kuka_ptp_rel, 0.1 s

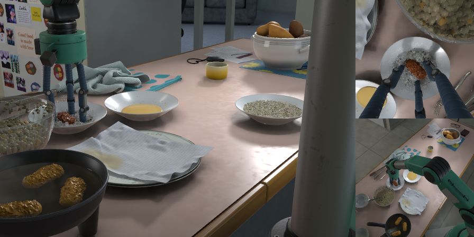R joints -38 33 29 72 0 46 12, 669 499 27, 0 0 -100, -44 90 0, 62. Torso joints 152. Camera -374 395 402, 93 -14 -35, -14 -99 1

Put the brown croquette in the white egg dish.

GRIP(36.7)
